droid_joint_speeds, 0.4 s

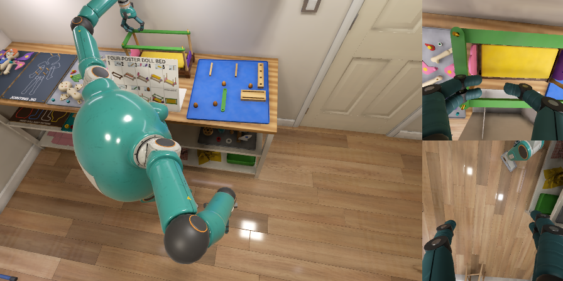R joints 65 134 -113 144 69 -36 -22, 112 -456 64, 1 1 -100, 64 77 1, 126, tips 0 -75 146, 12 74 147, -12 74 147. L joints 70 96 -54 59 -80 96 -67, 417 650 261, 2 -2 -100, 65 -76 3, 33, tips 0 26 129, 12 -24 130, -12 -24 130. Torso joints 472. Base. Camera -30 -603 1024, 30 41 -86, 75 -66 -5

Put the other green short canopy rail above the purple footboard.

[0.00, 0.00, 0.00, 0.00, 0.00, 0.00, 0.00, 0.00, 0.000, 0.000, 0.000, 0.000, 0.000, 0.000, 0.000, 0.000, 0.000, 0.29, -0.39, 0.04, 0.27, -0.21, 0.13, 0.67, 0.73, 0.000, 0.000, 0.000, 0.000, 0.000, 0.000, 0.000, 0.000, 0.000, 0.000, 0.000, 0.000, 0.000]
